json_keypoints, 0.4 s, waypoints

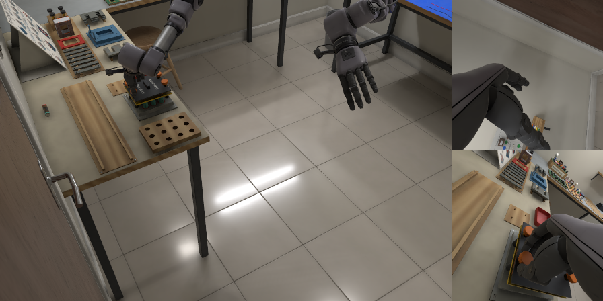R 352 -449 899, 1 0 -100, -81 -58 -1, 19, tips 15 30 124, 22 64 125, 5 64 125, -12 42 56, -28 40 51. L 480 332 1119, 34 53 -78, -92 2 -39, 96, tips 15 12 123, 26 -105 124, 5 -106 125, -16 -106 122, -40 -102 103. Base. Camera 1427 305 1778, -68 -25 -69, -32 95 -2
{"right": {"points": [350.6, -449.0, 1019.3, 368.0, -437.2, 899.5, 336.1, -459.9, 899.0], "thumb": [14.8, 29.6, 123.9], "index": [22.0, 63.9, 125.1], "middle": [5.0, 63.5, 125.1], "ring": [-11.7, 42.3, 56.2], "little": [-27.7, 39.9, 51.3]}, "left": {"points": [439.6, 268.6, 1212.4, 426.9, 333.2, 1096.6, 533.8, 330.7, 1141.5], "thumb": [15.0, 12.0, 123.1], "index": [25.9, -105.4, 124.4], "middle": [5.0, -106.2, 125.3], "ring": [-16.1, -106.3, 121.7], "little": [-39.7, -102.0, 103.2]}, "base": [0.0, 0.0, 0.000]}

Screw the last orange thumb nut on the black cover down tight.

{"right": {"points": [352.4, -449.4, 1019.5, 363.8, -445.5, 899.5, 340.6, -453.1, 899.5], "thumb": [16.5, 37.3, 122.0], "index": [22.0, 59.5, 124.0], "middle": [5.0, 60.0, 123.9], "ring": [-11.6, 42.3, 56.1], "little": [-27.2, 39.0, 51.9]}, "left": {"points": [439.8, 268.8, 1212.4, 426.5, 333.3, 1096.5, 533.6, 330.7, 1140.9]}, "base": [0.3, -0.3, 0.000]}
